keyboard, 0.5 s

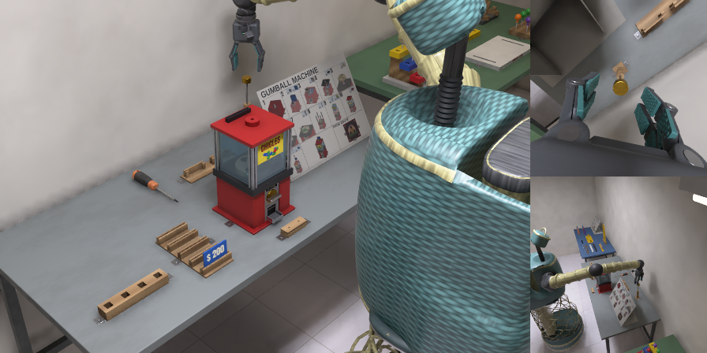R -60 924 2063, 1 100 -1, -99 1 15, 70. Base. Camera 1191, 0 55 83, 100 0 0

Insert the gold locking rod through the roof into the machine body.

> f1 w4 q1
